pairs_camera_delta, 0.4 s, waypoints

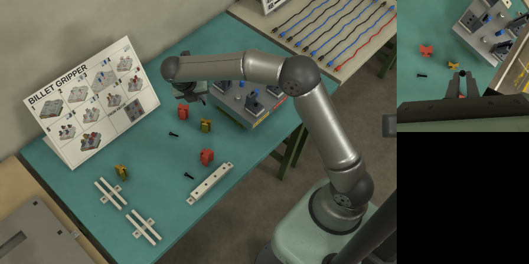R 8 -113 1339, 35 29 89, 93 -16 -32, 12. Base. Camera 1251, 0 -57 -82

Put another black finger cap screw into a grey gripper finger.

position x=+23 y=-55 z=+12 rotation rx=+6.4 ry=+15.0 rz=+27.1 grip=-12
